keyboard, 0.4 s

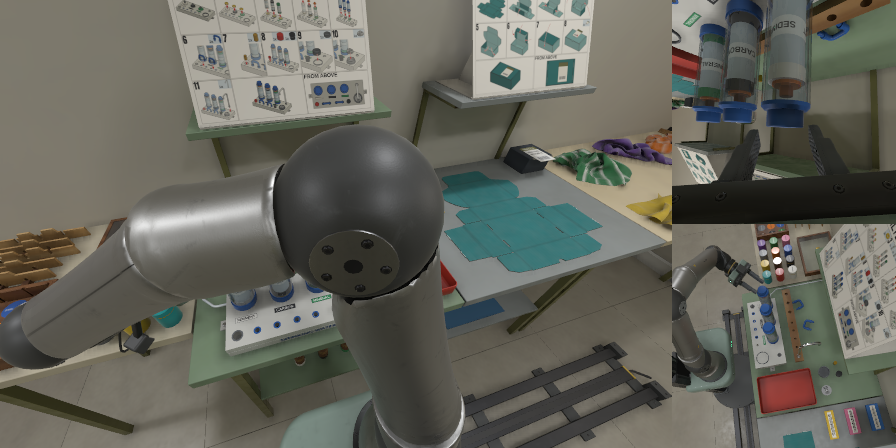R -228 372 307, 35 44 83, -93 12 34, 51. Base. Camera 603, 0 69 73, 100 0 0

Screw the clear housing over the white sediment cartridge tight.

> d2 r1 w7 k25 q9 z3
